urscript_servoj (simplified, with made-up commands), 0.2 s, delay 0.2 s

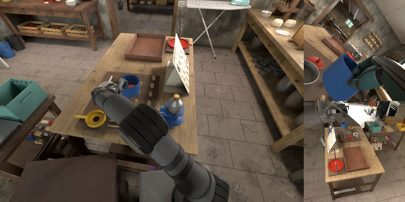R joints -57 39 -22 85 -64 50 110, 574 246 220, 40 -19 -90, 80 -39 44, 0, tips 12 34 105, 18 46 105, 3 47 105. Torso joints 571. Base. Head -6 49. Camera 18 152 740, 66 -7 -75, -10 -99 0
servoj([-1.0003, 0.6883, -0.3769, 1.4766, -1.1128, 0.8783, 1.9168])
rq_move(255)
set_thumb([0.012, 0.034, 0.105])
set_index([0.018, 0.046, 0.105])
set_middle([0.003, 0.047, 0.105])
set_torso([0.571])
set_base([0.000, 0.000, 0.0000])
set_head([-0.1007, 0.8516])

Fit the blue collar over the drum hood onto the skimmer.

servoj([-1.0167, 0.4549, -0.4466, 1.6613, -1.0607, 1.0835, 1.9235])
set_thumb([0.013, 0.044, 0.101])
set_index([0.017, 0.040, 0.103])
set_middle([0.003, 0.043, 0.103])
